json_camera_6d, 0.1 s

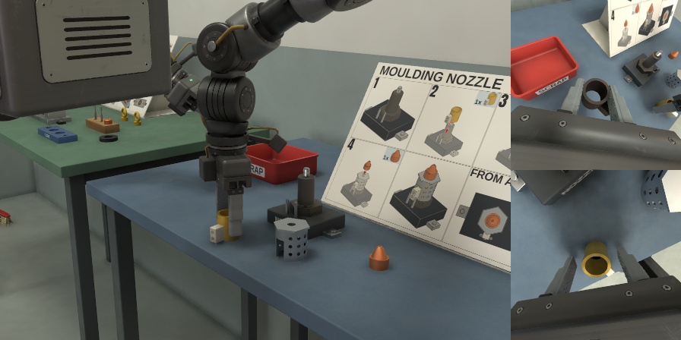R -45 85 996, 0 96 28, 32 27 -91, 66. L -60 -96 1194, 78 61 9, -12 28 -95, 38. Base. Camera 395, -1 -96 -28
{"right": {"position": [-0.045, 0.085, 0.996], "rotation": [0.946, -0.096, 0.309, 0.323, 0.266, -0.908], "gripper": 0.066}, "left": {"position": [-0.060, -0.096, 1.194], "rotation": [0.609, -0.738, -0.293, -0.116, 0.282, -0.952], "gripper": 0.038}, "base": [0.000, 0.000, 0.000]}

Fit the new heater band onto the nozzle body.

{"right": {"position": [-0.045, 0.084, 0.995], "rotation": [0.946, -0.097, 0.308, 0.323, 0.270, -0.907], "gripper": 0.026}, "left": {"position": [-0.060, -0.097, 1.194], "rotation": [0.608, -0.738, -0.293, -0.116, 0.282, -0.952], "gripper": 0.000}, "base": [0.000, 0.000, 0.000]}
